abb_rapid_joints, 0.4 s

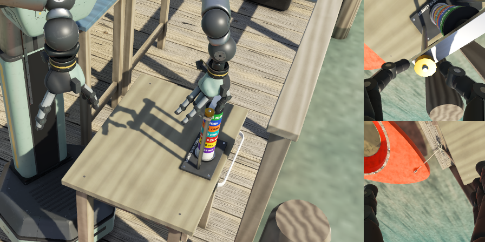R joints -39 141 55 108 -79 36 60, 497 -245 432, 0 0 -100, 0 100 0, 126, tips 0 -75 145, 23 74 147, 0 74 147, -23 74 147. L joints 111 24 -119 80 -73 22 39, 615 181 282, 0 1 -100, 28 96 1, 40, tips 0 30 145, 23 -98 133, 0 -28 146, -23 -99 132. Torso joints 791. Base. Camera 1297 -751 1334, -46 55 -70, 69 72 11
T_ROB_R: MoveAbsJ [-39.5,141.3,54.9,107.7,-78.9,35.5,60.4], vmax, fine, tool0;
T_ROB_R: g_MoveTo 126.1;
T_ROB_R: Set_thumb [0.0,-75.3,145.1];
T_ROB_R: Set_index [23.0,73.6,146.7];
T_ROB_R: Set_middle [0.0,73.6,146.7];
T_ROB_R: Set_ring [-23.0,73.6,146.7];
T_ROB_L: MoveAbsJ [111.2,23.7,-118.9,80.4,-73.4,22.0,38.7], vmax, fine, tool0;
T_ROB_L: g_MoveTo 39.7;
T_ROB_L: Set_thumb [0.0,29.5,144.7];
T_ROB_L: Set_index [23.0,-97.9,133.3];
T_ROB_L: Set_middle [0.0,-27.9,146.4];
T_ROB_L: Set_ring [-23.0,-99.5,132.0];
Set_torso [791.0];
Set_base [0.0,0.0,0.0];

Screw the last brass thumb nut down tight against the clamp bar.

T_ROB_L: MoveAbsJ [111.6,23.6,-119.6,80.5,-72.8,22.4,86.7], vmax, fine, tool0;
T_ROB_L: g_MoveTo 39.4;
T_ROB_L: Set_thumb [0.0,29.3,144.6];
T_ROB_L: Set_index [23.0,-102.0,129.2];
T_ROB_L: Set_middle [0.0,-27.8,146.4];
T_ROB_L: Set_ring [-23.0,-102.4,129.1];
Set_base [-0.1,-0.1,0.0];
